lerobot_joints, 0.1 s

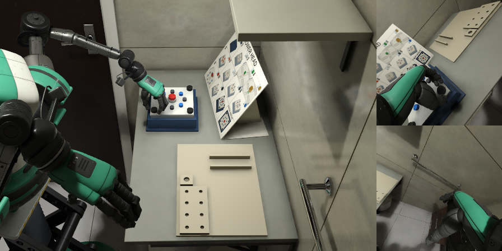R joints 130 50 -63 84 -94 115 -147, 439 -272 547, 0 0 -100, 100 0 0, 96, tips 15 -12 123, 21 106 124, 4 106 125, -13 107 122, -28 104 102. L joints 73 126 -86 123 104 -35 -16, 311 490 96, -1 0 -100, -99 12 1, 33, tips 15 -23 125, 24 -70 126, 7 -70 126, -10 -40 66, -21 -39 60. Torso joints 264. Base. Camera 665 -671 1154, -13 71 -69, 98 19 1
{"right_j1.pos": 130.4, "right_j2.pos": 49.6, "right_j3.pos": -62.9, "right_j4.pos": 84.4, "right_j5.pos": -94.2, "right_j6.pos": 114.9, "right_j7.pos": -146.6, "right_grip.pos": 100, "right_thumb_x.pos": 14.9, "right_thumb_y.pos": -12.1, "right_thumb_z.pos": 123.1, "right_index_x.pos": 21.1, "right_index_y.pos": 105.7, "right_index_z.pos": 124.2, "right_middle_x.pos": 3.9, "right_middle_y.pos": 106.3, "right_middle_z.pos": 125.3, "right_ring_x.pos": -12.5, "right_ring_y.pos": 106.7, "right_ring_z.pos": 121.6, "right_little_x.pos": -28.1, "right_little_y.pos": 104.4, "right_little_z.pos": 102.2, "left_j1.pos": 72.6, "left_j2.pos": 125.9, "left_j3.pos": -86.2, "left_j4.pos": 123.3, "left_j5.pos": 103.7, "left_j6.pos": -34.6, "left_j7.pos": -16.3, "left_grip.pos": 34, "left_thumb_x.pos": 15.2, "left_thumb_y.pos": -22.6, "left_thumb_z.pos": 124.6, "left_index_x.pos": 23.7, "left_index_y.pos": -70.4, "left_index_z.pos": 125.8, "left_middle_x.pos": 6.6, "left_middle_y.pos": -70.0, "left_middle_z.pos": 125.7, "left_ring_x.pos": -9.9, "left_ring_y.pos": -40.1, "left_ring_z.pos": 66.0, "left_little_x.pos": -21.4, "left_little_y.pos": -39.0, "left_little_z.pos": 59.6, "t1.pos": 264.4, "forward.pos": 0.0, "left.pos": 0.0, "turn_left.pos": 0.0}

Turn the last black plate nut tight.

{"right_j1.pos": 130.4, "right_j2.pos": 49.7, "right_j3.pos": -62.9, "right_j4.pos": 84.4, "right_j5.pos": -94.2, "right_j6.pos": 114.9, "right_j7.pos": -146.7, "right_grip.pos": 100, "right_thumb_x.pos": 14.9, "right_thumb_y.pos": -12.0, "right_thumb_z.pos": 123.1, "right_index_x.pos": 21.1, "right_index_y.pos": 105.6, "right_index_z.pos": 124.3, "right_middle_x.pos": 3.9, "right_middle_y.pos": 106.3, "right_middle_z.pos": 125.3, "right_ring_x.pos": -12.6, "right_ring_y.pos": 106.7, "right_ring_z.pos": 121.6, "right_little_x.pos": -28.2, "right_little_y.pos": 104.3, "right_little_z.pos": 102.2, "left_j1.pos": 72.4, "left_j2.pos": 125.9, "left_j3.pos": -86.3, "left_j4.pos": 123.5, "left_j5.pos": 103.1, "left_j6.pos": -34.2, "left_j7.pos": -15.7, "left_grip.pos": 34, "left_thumb_x.pos": 14.9, "left_thumb_y.pos": -22.5, "left_thumb_z.pos": 124.6, "left_index_x.pos": 23.7, "left_index_y.pos": -70.3, "left_index_z.pos": 125.8, "left_middle_x.pos": 6.5, "left_middle_y.pos": -69.8, "left_middle_z.pos": 125.6, "left_ring_x.pos": -9.9, "left_ring_y.pos": -40.1, "left_ring_z.pos": 65.8, "left_little_x.pos": -21.3, "left_little_y.pos": -39.3, "left_little_z.pos": 59.5, "t1.pos": 264.3, "forward.pos": 0.0, "left.pos": 0.0, "turn_left.pos": 0.0}
